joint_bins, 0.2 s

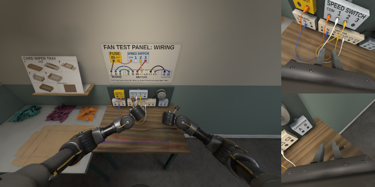R joints 35 27 -52 100 -24 -95 -77, 597 -253 1010, 58 -40 -70, -57 -82 0, 26. L joints 43 7 -66 88 14 -85 -122, 638 35 1045, 70 9 -71, 13 -99 1, 21. Torso joints 936. Base. Head 0 40. Camera 136 0 1642, 77 0 -64, 0 -100 0

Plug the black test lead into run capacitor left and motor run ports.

127 128 119 115 138 120 149 60 134 138 104 130 145 111 156 53 128 128 128 128 128 128
